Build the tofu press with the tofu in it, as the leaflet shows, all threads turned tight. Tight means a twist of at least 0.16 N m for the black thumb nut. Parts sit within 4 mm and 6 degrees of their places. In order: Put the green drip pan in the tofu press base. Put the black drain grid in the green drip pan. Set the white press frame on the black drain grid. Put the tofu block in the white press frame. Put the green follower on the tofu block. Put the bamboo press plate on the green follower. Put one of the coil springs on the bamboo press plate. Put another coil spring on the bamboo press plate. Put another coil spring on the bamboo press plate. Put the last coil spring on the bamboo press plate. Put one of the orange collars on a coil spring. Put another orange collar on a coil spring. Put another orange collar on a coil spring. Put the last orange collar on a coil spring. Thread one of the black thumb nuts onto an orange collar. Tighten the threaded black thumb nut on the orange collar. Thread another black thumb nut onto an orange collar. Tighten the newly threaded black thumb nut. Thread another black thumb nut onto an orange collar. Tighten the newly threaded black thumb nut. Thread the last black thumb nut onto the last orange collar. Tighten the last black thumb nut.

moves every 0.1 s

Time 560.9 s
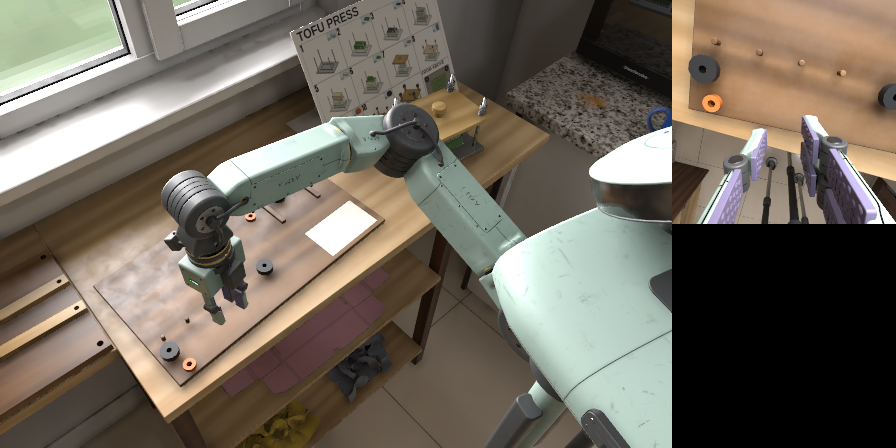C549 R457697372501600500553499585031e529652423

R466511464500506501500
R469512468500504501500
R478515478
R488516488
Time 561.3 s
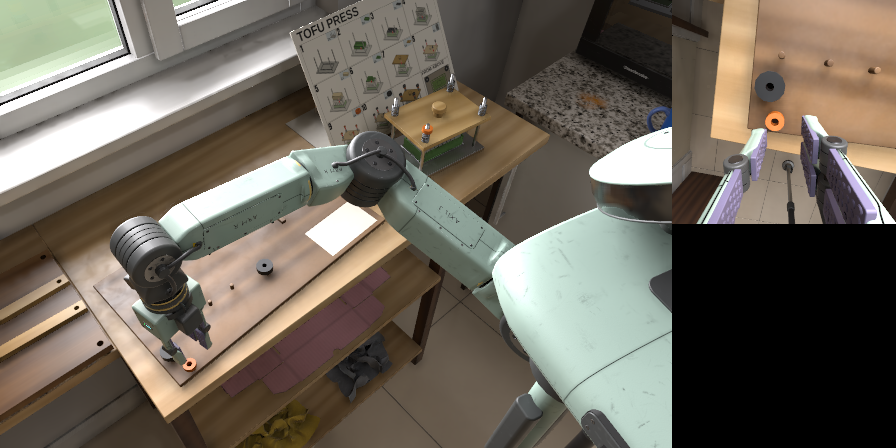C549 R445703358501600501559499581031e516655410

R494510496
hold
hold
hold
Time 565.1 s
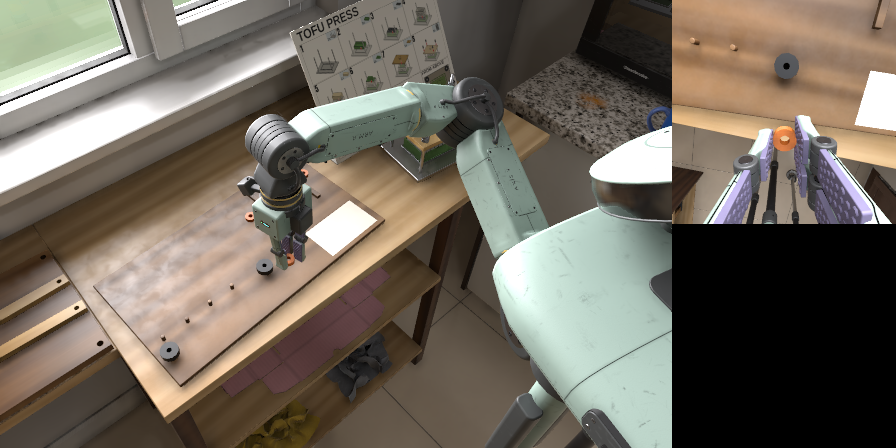C549 R485690398500600500558500581019e562650442

R539490538e544509514
R539489539e545508511
R538489537e542507507
R539490537e544506504
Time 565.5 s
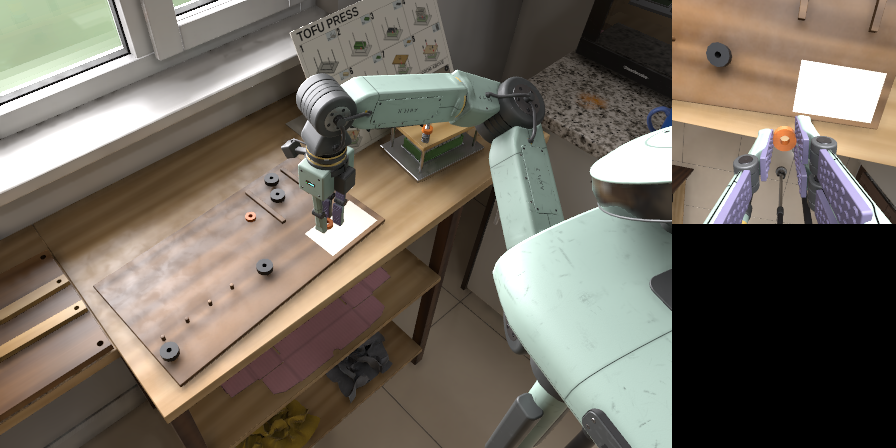C549 R500686413500600500559500581019e581654447

R540490538e550496497
R538490537e547495494
R538489537e545494490
R538489538e543493488
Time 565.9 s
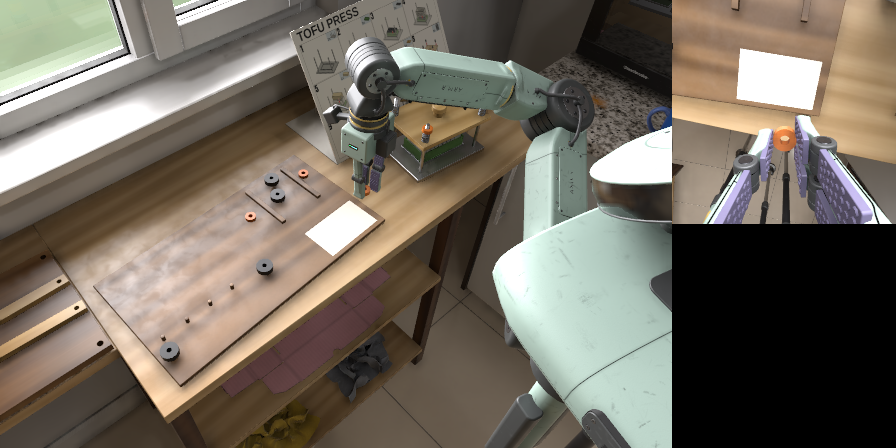C549 R519681431500600500558500581019e602653445

R538489537e538496488
R538489537500501500500e536492484
R539490538e533495485
R539489537e527500488
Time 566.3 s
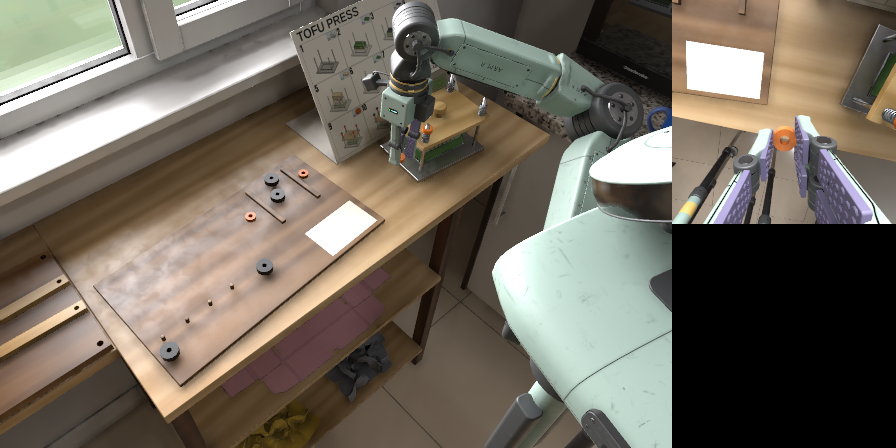C549 R534677446500600500559501581019e619651439

R538490537e524493484
R538490537e521493485
R539488537
R539489538e513496489
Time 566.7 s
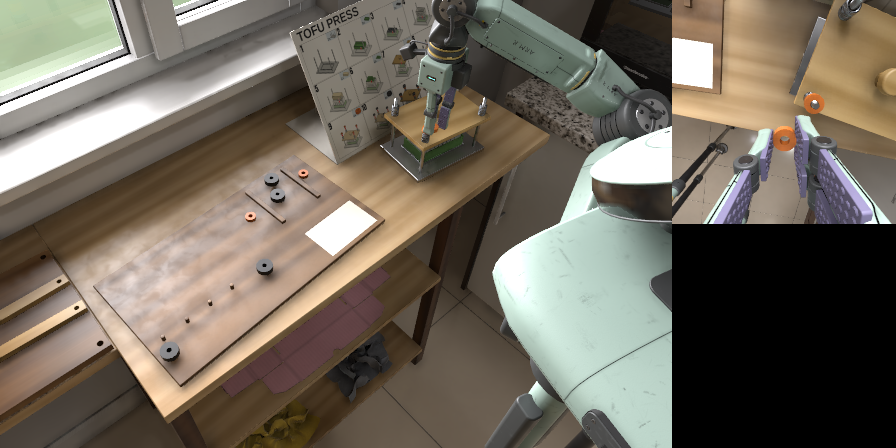C549 R553671465499600499559501581019e628650434

R537490537e510490487
R538489537e506493492
R537489536e503495496
R537491537e500493496
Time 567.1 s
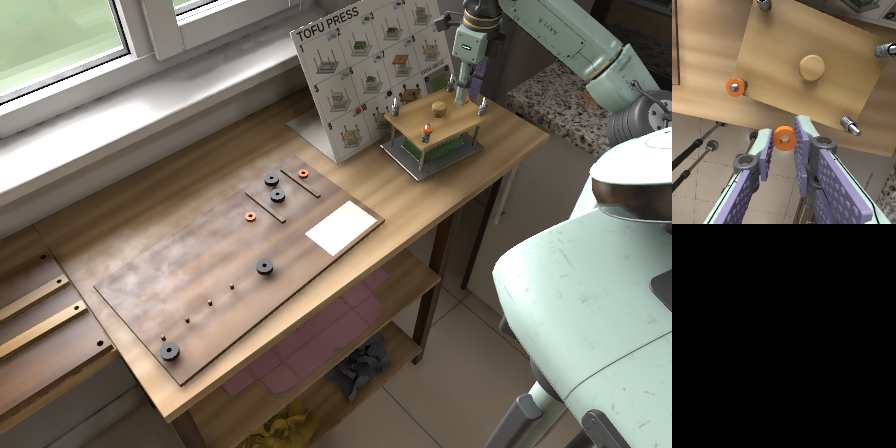C549 R570666481499600499559501581019e631647430

R536496536e499495497
R532503531e499500500
R521511521
R509515510
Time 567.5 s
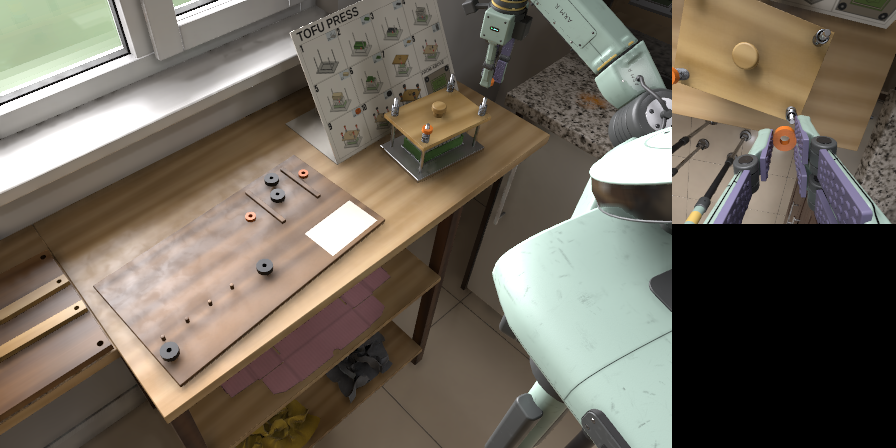C549 R583667494500600499559501581019e631646430

R502511504
hold
hold
hold
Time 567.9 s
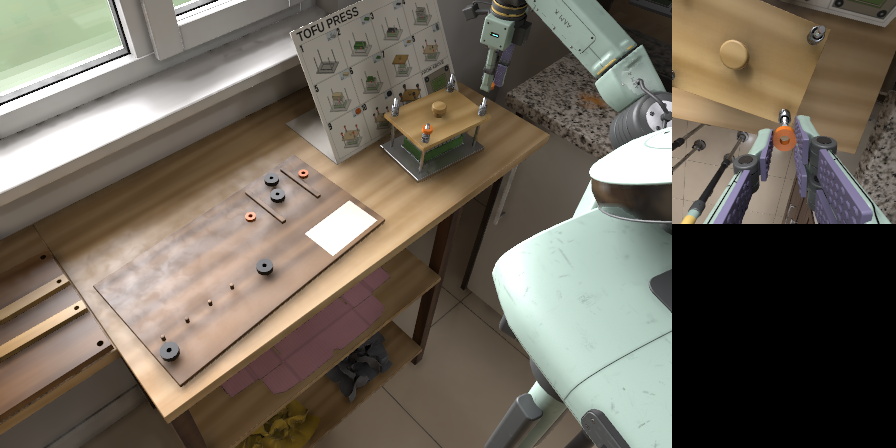C549 R584670495500600500559500581019e632648430

R500504500
R500509500
R500514501
R500516501
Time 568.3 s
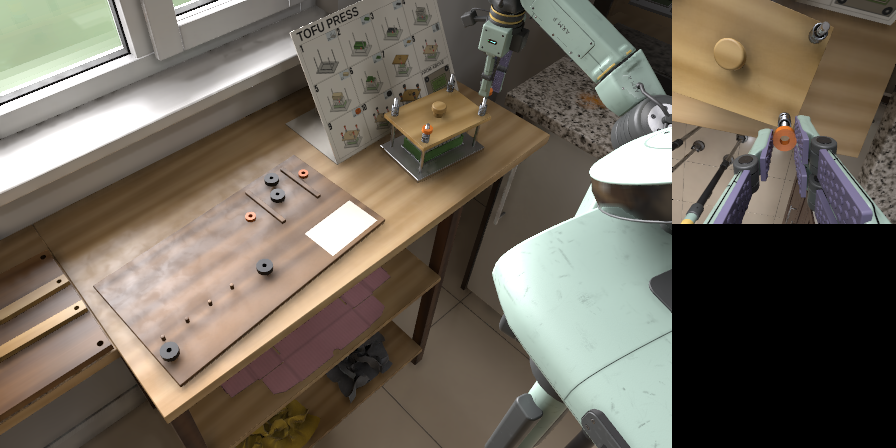C549 R584674495500600500559500581019e634650430

R500516500
R500516500
R500512500
R500508500
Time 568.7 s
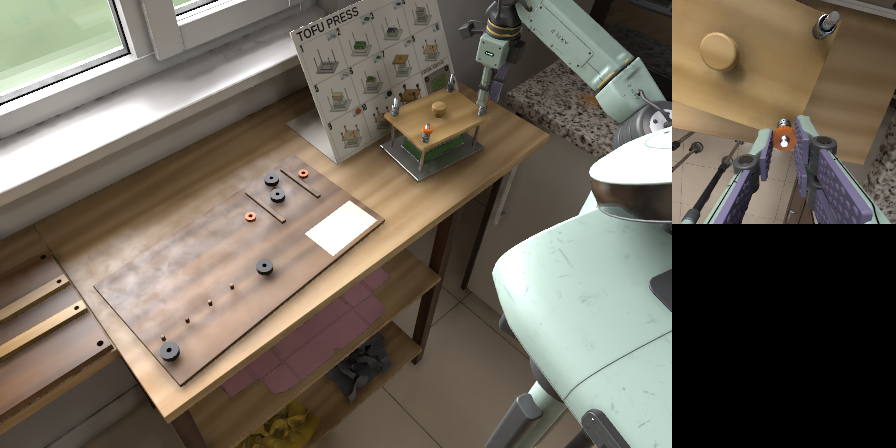C549 R584681495500600500559500581019e636653430

hold
R500501500
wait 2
R500500500500499500512
hold
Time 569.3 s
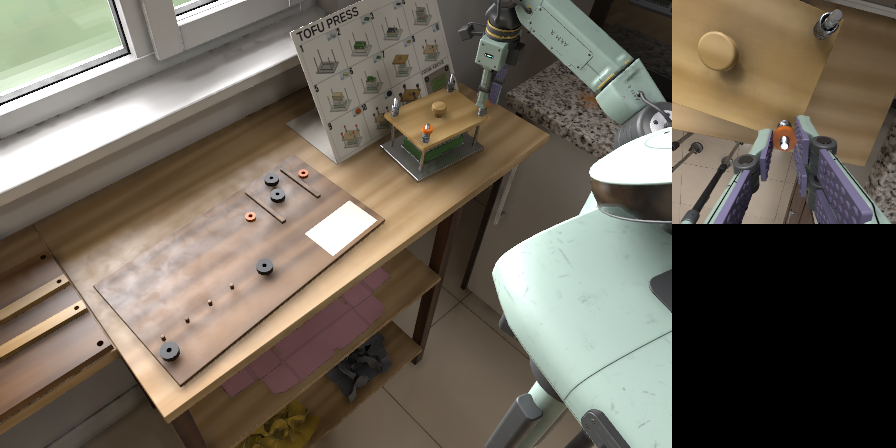C549 R584681495500600500559500581019e636653430

R500500500500500500500
hold
hold
hold
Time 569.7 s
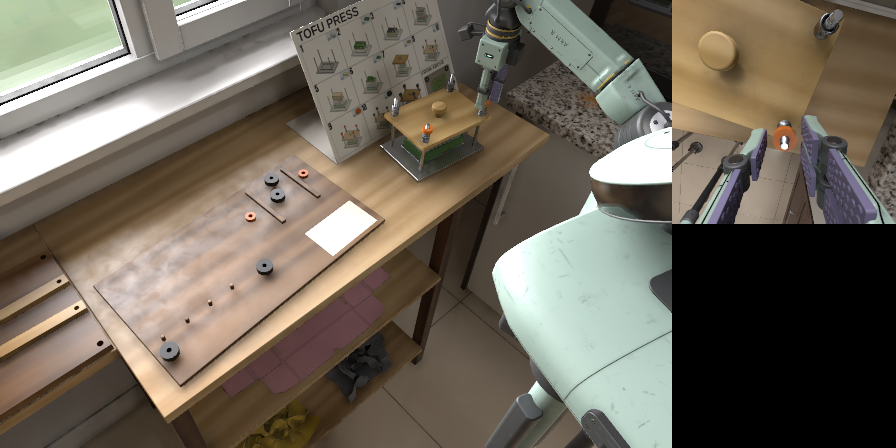C549 R584681495500600500559500581031e636653430

R500495500
R499488499
R492479498500500500503
R483470496
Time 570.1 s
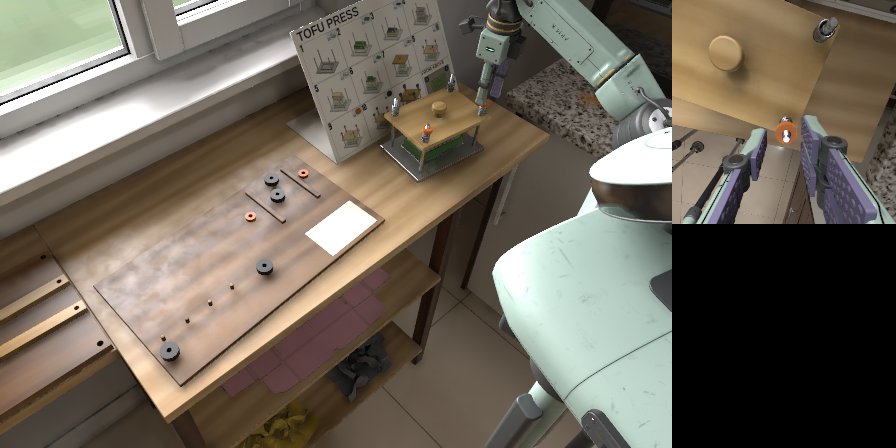C549 R582676495500600500559500581032e634651430

R471470493500497500500
R458479490500493500500
R451491489500488500500
R448499489500483500500
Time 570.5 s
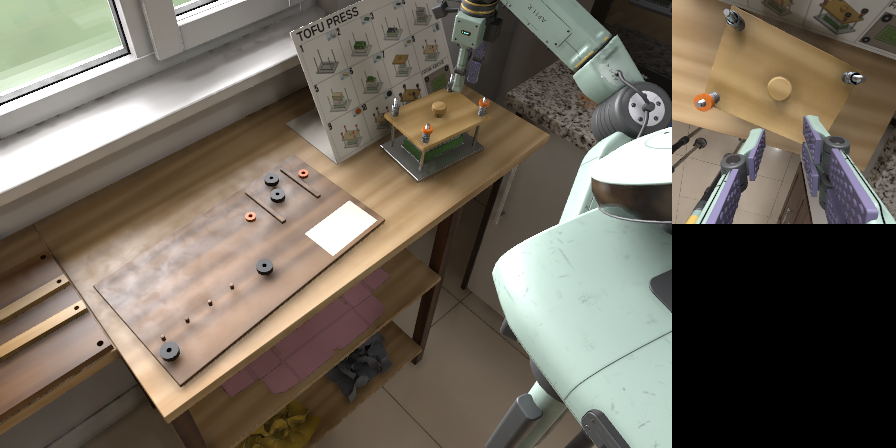C549 R568667491500600500553500585034e623645434

R447505488500480500500
R448508488500480500500
R448509487500480500500
R448509487500480500500
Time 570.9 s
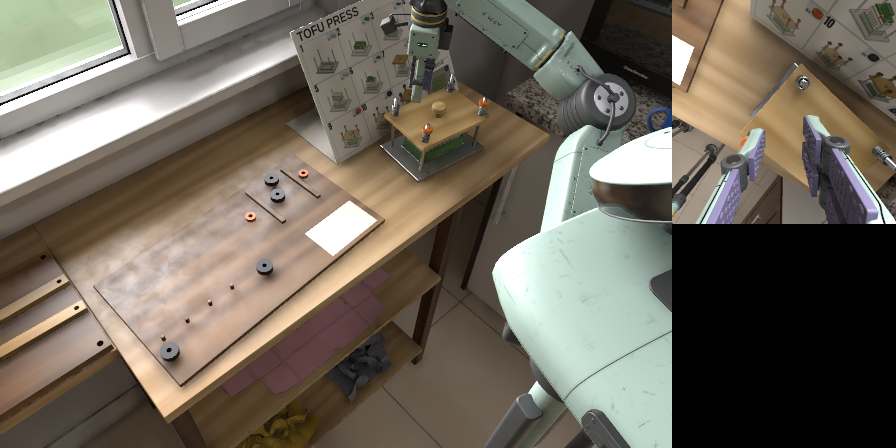C549 R546669486501600500526500597034e610646439

R448509488500480501500
R448509488500480501500
R449511488500480501500
R448513488500480501500
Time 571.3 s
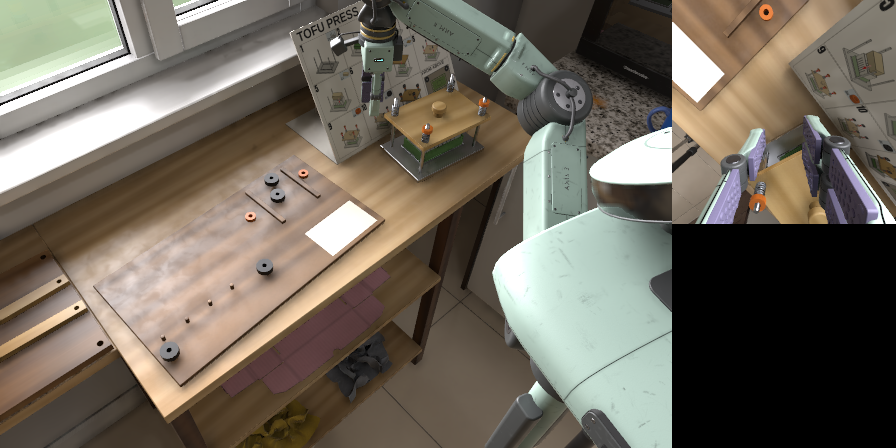C549 R520674479500600500491500600034e594648444

R451516489500480500500
R452520489500480500500
R455526489500480501500
R460532491501482501500
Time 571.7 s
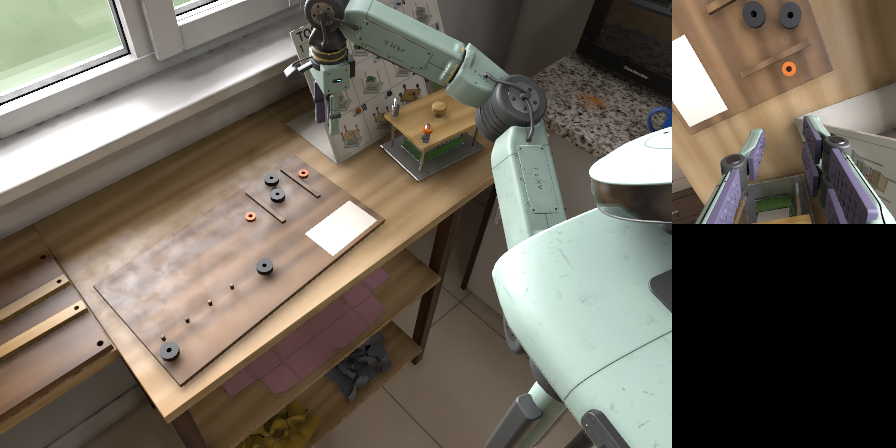C549 R499683474501600499461501592034e578653446

R468538493501486501500
R477542495500492501500
R486539497500496501500
R494532498
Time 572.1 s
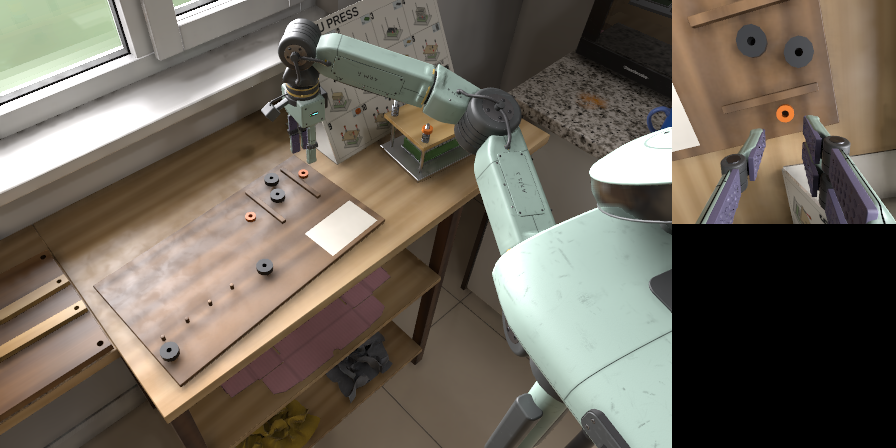C549 R488698472500600500448501586034e572662448

R499519499
hold
hold
hold
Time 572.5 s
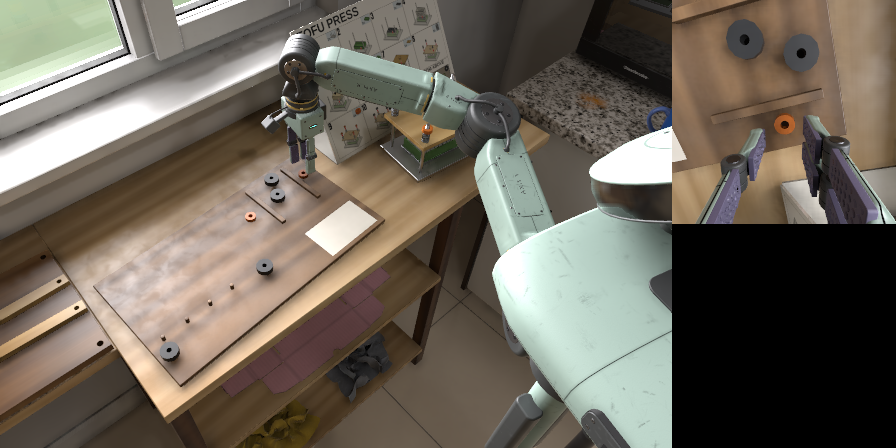C549 R487705471500600500448500585034e573664449

R500500500
R499502500
R498506499
R497510499
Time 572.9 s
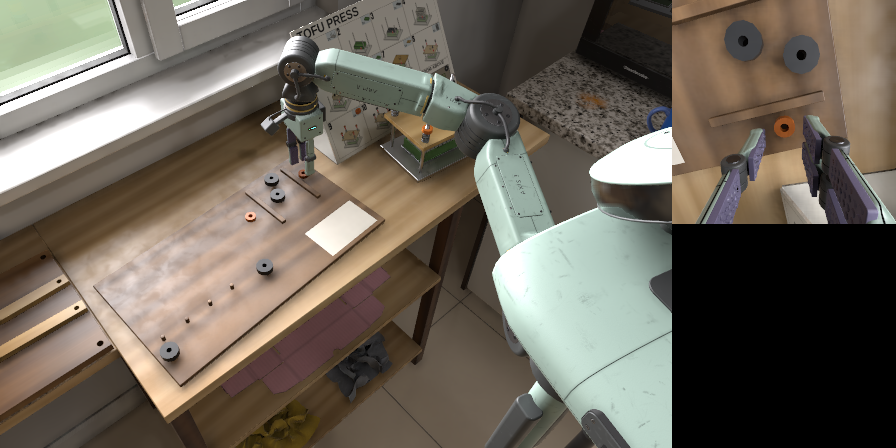C549 R487706471500600500448500585034e572665449

R497513499
R498512499
R500509499
R500505500
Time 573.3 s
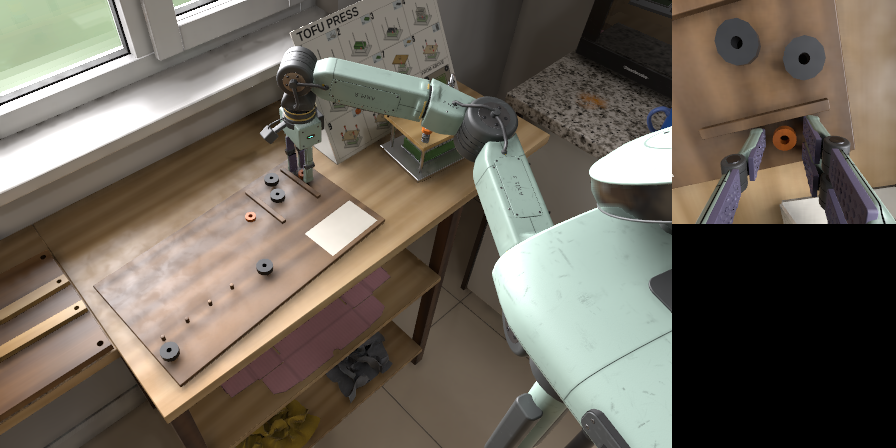C549 R486712471500600500448500585034e572667450

hold
R500501500
R500500500500500500481
R500500500
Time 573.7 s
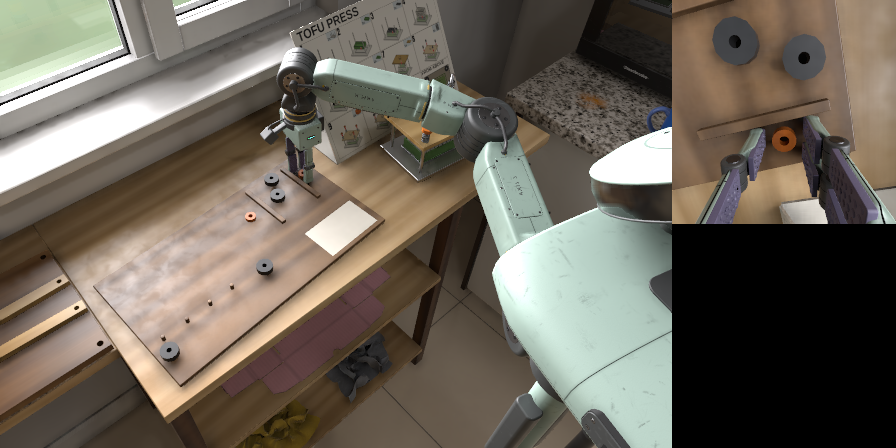C549 R486712471500600500448500585033e572667450

hold
hold
hold
hold
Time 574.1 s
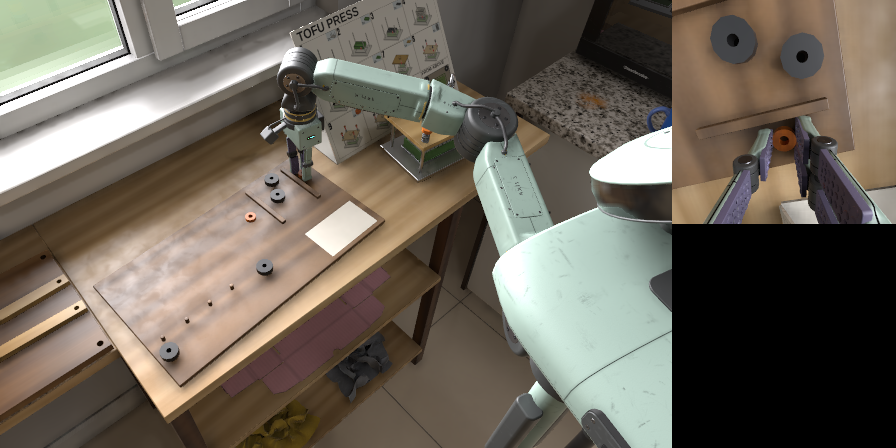C549 R486712471500600500448500585020e572667450

hold
R500500499500500500494
hold
hold
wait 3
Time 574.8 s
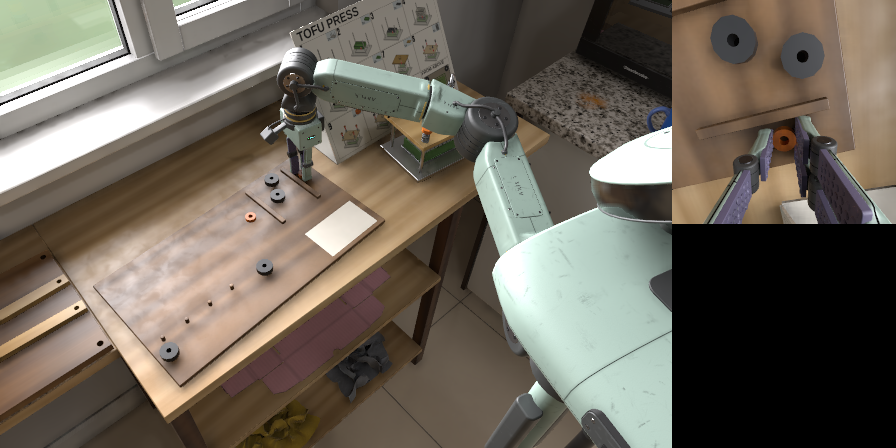C549 R486712471500600500448500586019e573667450

R499492500
R500482500
R501470501
R504461502
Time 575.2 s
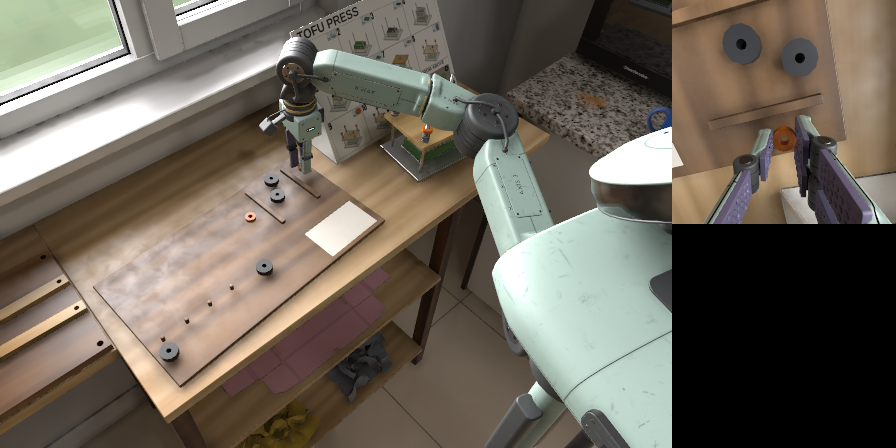C549 R486705471500600500448500585019e572664449

R511455506
R519455510
R528459515
R535466519
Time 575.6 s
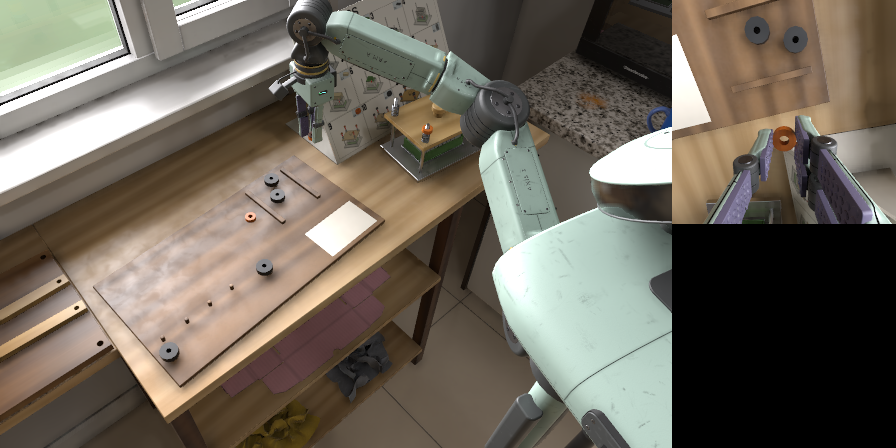C549 R492687474500600500448500585019e574655446

R540472522
R542478523
R543483524
R545486524
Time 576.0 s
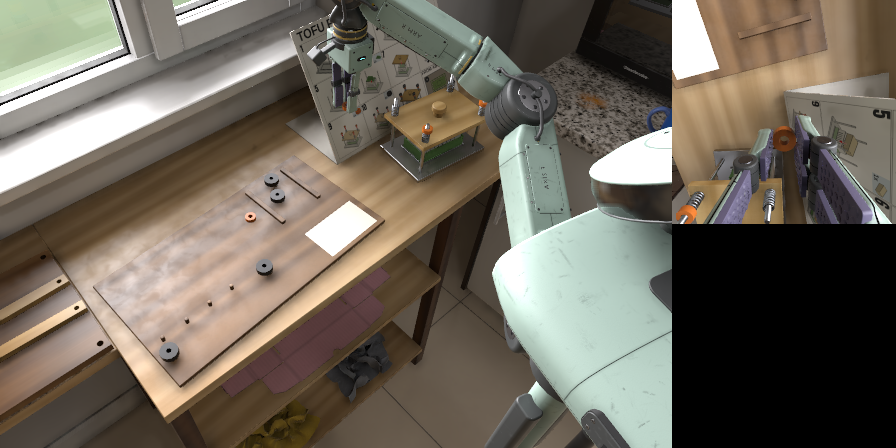C549 R510676484499600500448500585019e585650445

R545489524
R547490525
R547491525
R545491525
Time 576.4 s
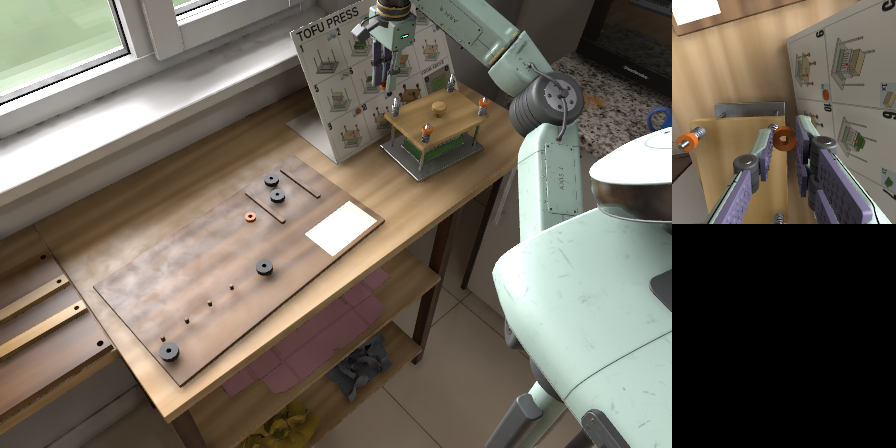C549 R532670496499600500448500585019e595649444

R546490525e513491494
R546491525e510489493
R546490525e506490494
R545492524e503491495
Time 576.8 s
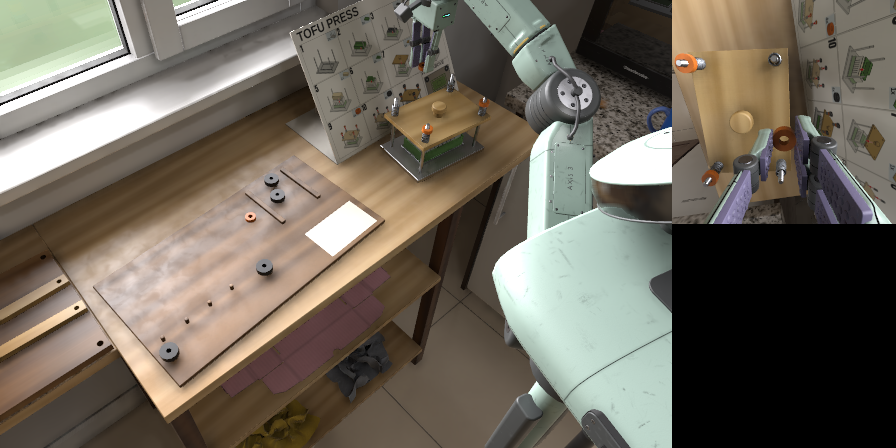C549 R553666508500600499448500585019e599645442

R542497522
R537504520
R524512514
R511516507
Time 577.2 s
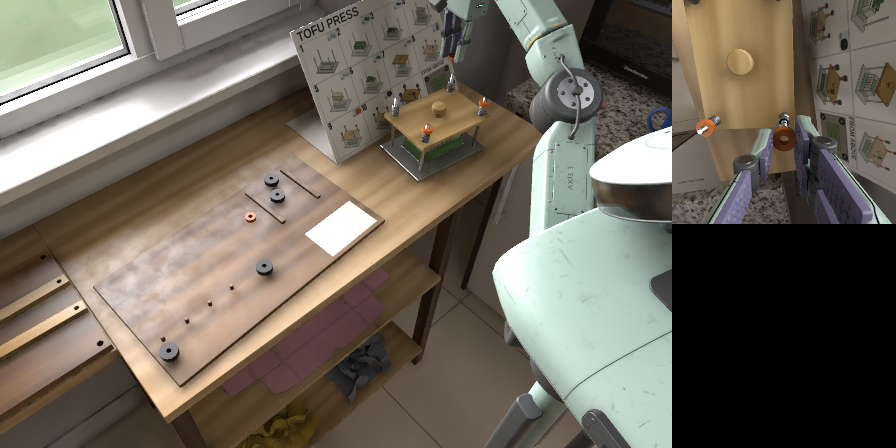C549 R568667516499600500448500585019e601646442

R504510502
hold
R499501500
R499501500
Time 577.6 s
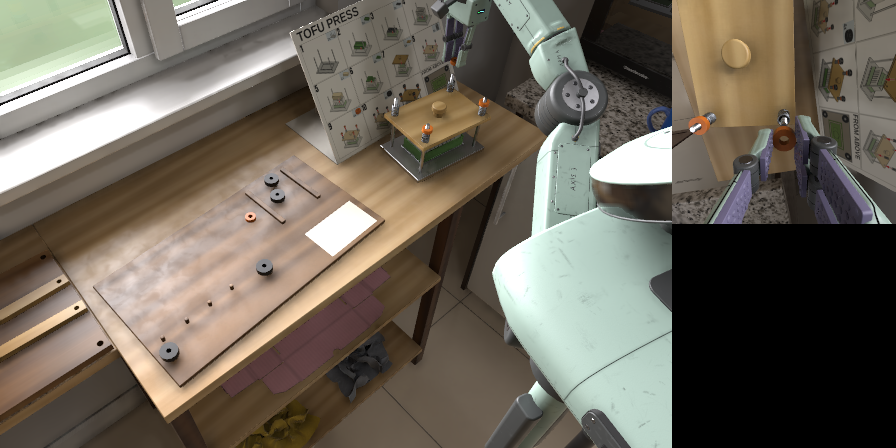C549 R569670517500600500448500585019e603647442

hold
hold
R500504500
R500509500
R500513500
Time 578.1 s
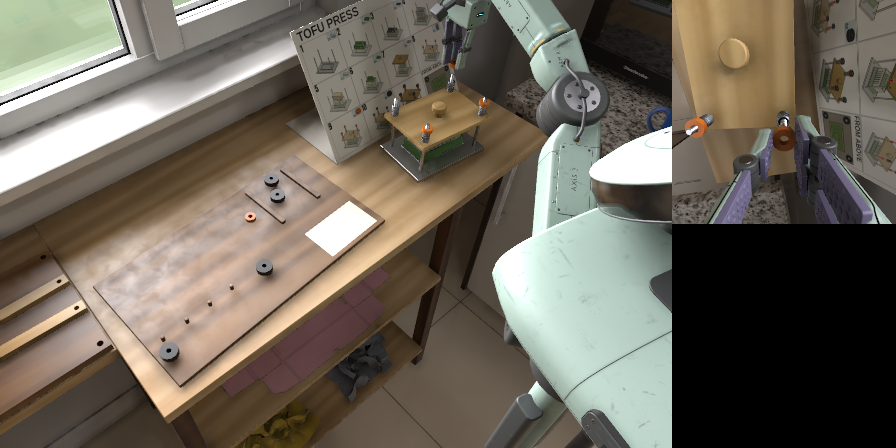C549 R569672517500600500448500585019e604648442

R500515500
R500517500
R500516500
R500511500
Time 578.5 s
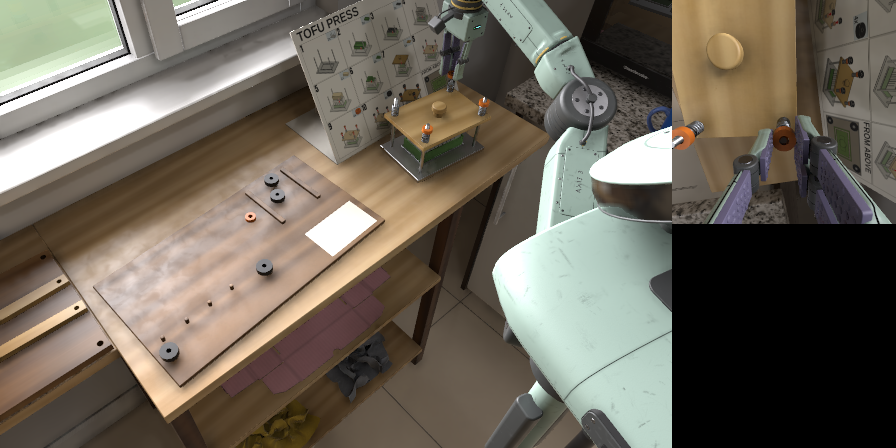C549 R569678517500600500448500585019e608651443

R501507500
R500504500
hold
hold
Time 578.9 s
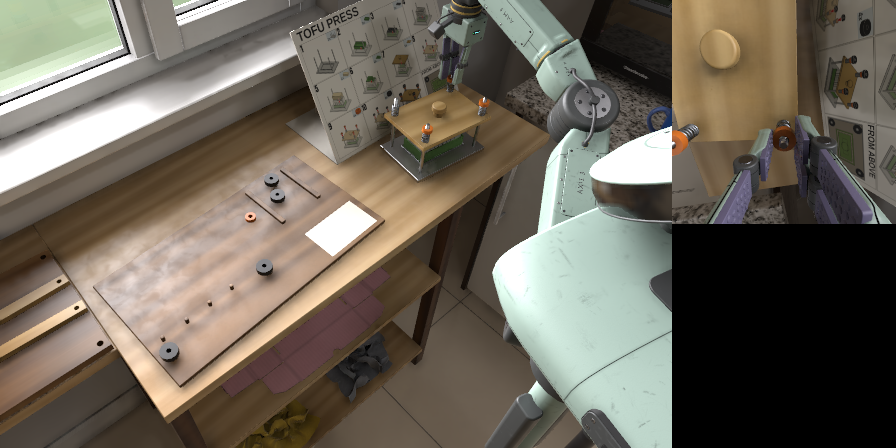C549 R569681517500600500448500585019e610652443

hold
R500500499500500500511
hold
hold
hold
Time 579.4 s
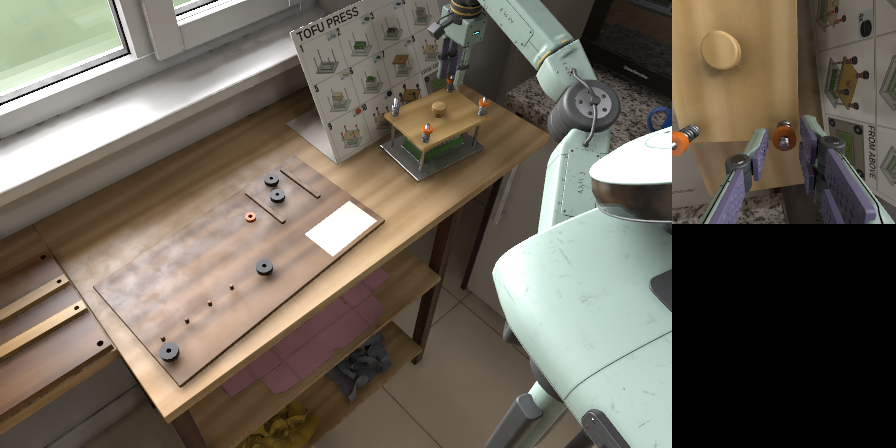C549 R569681517500600500448500585029e610652443

R500499500
R500492500
R497484498
R489476492
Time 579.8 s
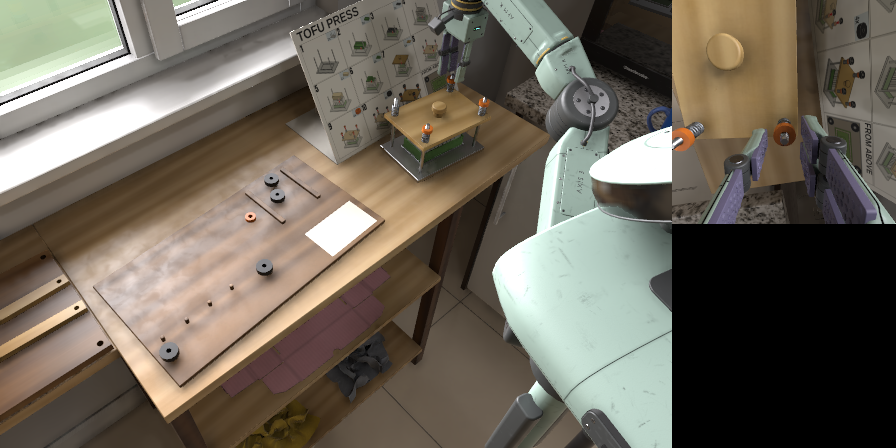C549 R569678516500600500448500585031e608650442

R480473486500500500503
R469479479
R461489474500499500500
R459498471500498500500
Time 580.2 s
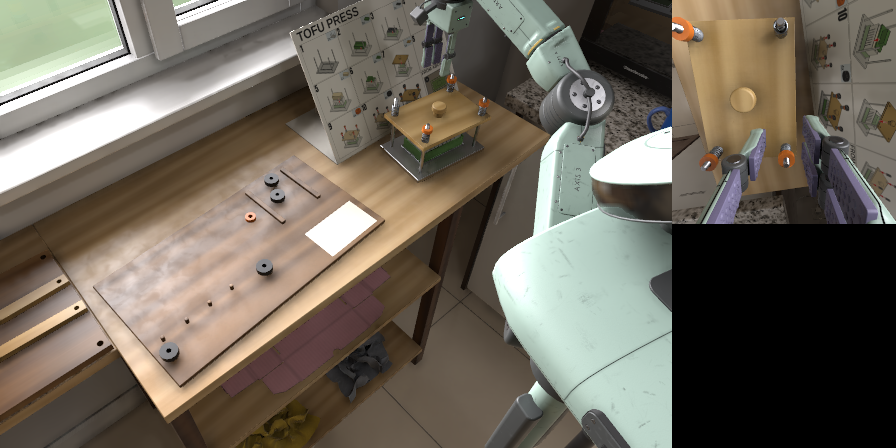C549 R556669507500600500448500585034e604645441

R458503470499498500500
R458506471499498500500
R458506471
R458506470500498500500
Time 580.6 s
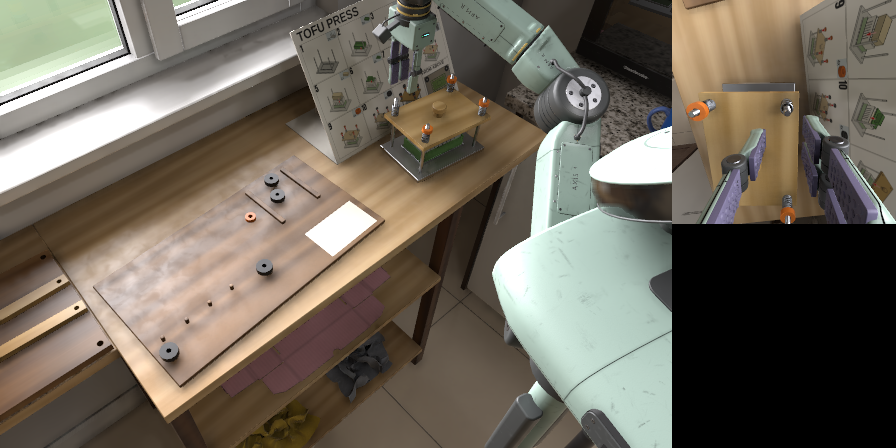C549 R540671496501600500445500584034e601645441

R458506471
R458506471499498501500e483497501
R457507470499498501500
R458506471
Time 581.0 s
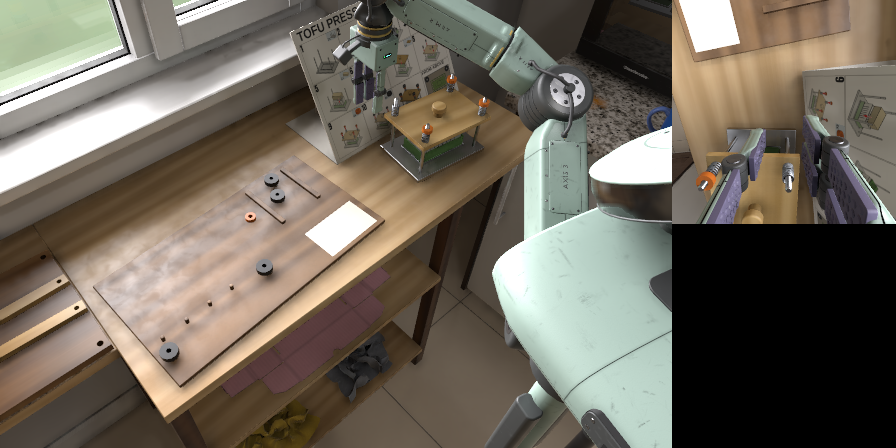C549 R519674481501600500443500582034e594644442

R458506471500498501500
R458506471
R458507470500498500500
R458507471500498500500
